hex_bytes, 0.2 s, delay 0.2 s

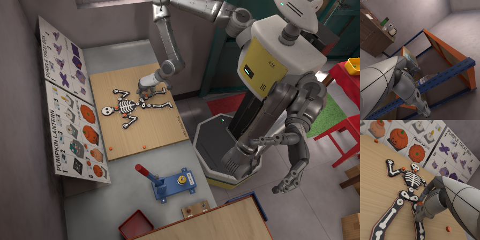R -68 1063 795, -5 100 0, -100 -4 -8, 2, tips 18 38 122, 19 64 124, 7 48 72, -11 45 64. L 267 533 223, -92 3 -39, -39 -8 92, 104, tips 9 10 133, 25 -112 135, 7 -113 135, -11 -113 131. Base. Camera 1108, 9 85 52, 99 -11 0

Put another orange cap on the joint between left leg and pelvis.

7FF800834800800800FFF800800800800800800800800800800800800800800800800800800000800800800800800800800800800800800800800800800
